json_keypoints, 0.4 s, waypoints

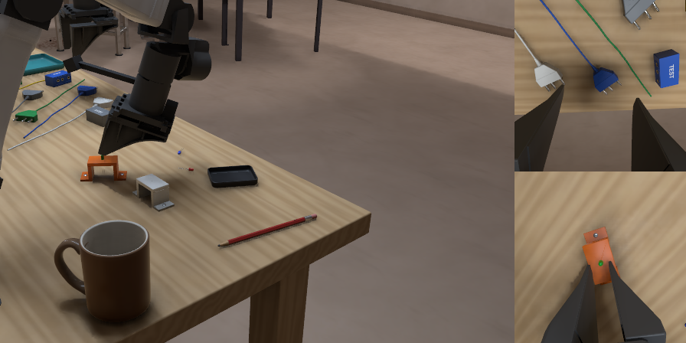R 321 -129 59, -28 15 -95, 51 86 -2, 19. L 396 297 113, 2 3 -100, 5 100 3, 75. Camera 29 -1047 478, 49 75 -44, 85 -53 4
{"right": {"points": [355.2, -147.0, 172.1, 311.0, -145.4, 58.8, 331.1, -111.9, 58.2]}, "left": {"points": [394.4, 293.3, 233.0, 398.8, 344.6, 114.6, 394.0, 249.8, 111.5]}}

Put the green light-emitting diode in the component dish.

{"right": {"points": [351.4, -145.0, 162.2, 307.7, -143.4, 48.7, 327.5, -109.7, 48.3]}}
